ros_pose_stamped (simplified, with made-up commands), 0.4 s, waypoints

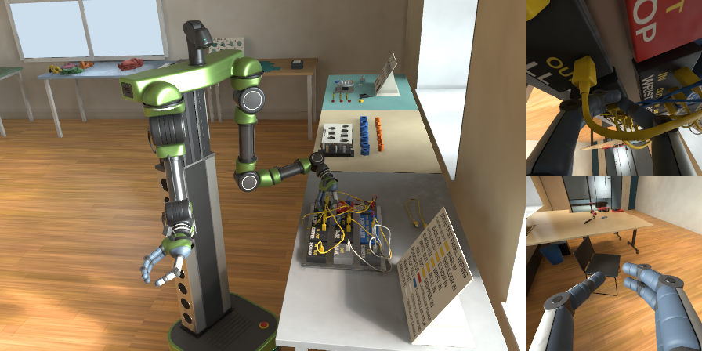R 464 -631 349, 16 -93 -34, -98 -20 8, 25, tips 0 -21 146, 12 20 147, -12 20 147. L 371 374 56, 25 -49 -83, 97 10 23, 4, tips 0 13 144, 12 0 141, -12 -17 146. Base. Camera 1405 -1215 1147, -60 68 -43, 77 64 -6
right_pose: {position: {x: 0.4637, y: -0.6313, z: 0.3489}, orientation: {x: 0.648, y: -0.501, z: 0.421, w: 0.389}}
right_gripper: {position: 0.0245}
right_thumb: {thumb_x: 0.0000, thumb_y: -0.0213, thumb_z: 0.1457}
right_index: {index_x: 0.0115, index_y: 0.0203, index_z: 0.1466}
right_middle: {middle_x: -0.0115, middle_y: 0.0204, middle_z: 0.1465}
left_pose: {position: {x: 0.3708, y: 0.3739, z: 0.0557}, orientation: {x: 0.663, y: 0.691, z: -0.096, w: 0.271}}
left_gripper: {position: 0.0044}
left_thumb: {thumb_x: 0.0000, thumb_y: 0.0129, thumb_z: 0.1442}
left_index: {index_x: 0.0115, index_y: 0.0003, index_z: 0.1405}
left_middle: {middle_x: -0.0115, middle_y: -0.0174, middle_z: 0.1459}
base: {forward: 0.0000, left: 0.0000, turn_left: 0.000}

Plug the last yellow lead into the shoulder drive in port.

right_pose: {position: {x: 0.4637, y: -0.6311, z: 0.3487}, orientation: {x: 0.648, y: -0.501, z: 0.421, w: 0.389}}
left_pose: {position: {x: 0.3575, y: 0.3978, z: 0.1106}, orientation: {x: 0.663, y: 0.691, z: -0.096, w: 0.271}}
left_gripper: {position: 0.0240}
left_thumb: {thumb_x: 0.0000, thumb_y: 0.0214, thumb_z: 0.1449}
left_index: {index_x: 0.0115, index_y: -0.0182, index_z: 0.1460}
left_middle: {middle_x: -0.0115, middle_y: -0.0205, middle_z: 0.1466}
base: {forward: -0.0001, left: 0.0000, turn_left: 0.000}
